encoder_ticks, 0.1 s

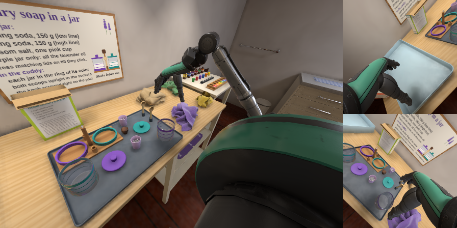R joints 1 67 42 123 83 -94 5, 397 -391 282, 0 1 -100, 97 25 0, 96, tips 15 -12 123, 21 106 124, 4 106 125, -13 107 122, -28 104 102. L joints -4 69 45 123 85 -91 6, 399 388 280, -1 -1 -100, -97 26 0, 96, tips 15 12 123, 21 -106 124, 4 -106 125, -13 -107 122, -28 -104 102. Torso joints 242. Base. Head -48 32. Camera 117 -66 509, 50 -63 -60, -74 -67 10
2063,2808,2525,3445,2992,974,2110,96,15,-12,123,21,106,124,4,106,125,-13,107,122,-28,104,102,2002,2839,2557,3445,3016,1011,2115,96,15,12,123,21,-106,124,4,-106,125,-13,-107,122,-28,-104,102,242,0,0,2048,1503,2412

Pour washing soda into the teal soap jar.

2062,2806,2528,3447,2992,971,2110,96,15,-12,123,21,106,124,4,106,125,-13,107,122,-28,104,102,2002,2835,2561,3448,3016,1008,2115,96,15,12,123,21,-106,124,4,-106,125,-13,-107,122,-28,-104,102,242,33,-3,1995,1503,2412
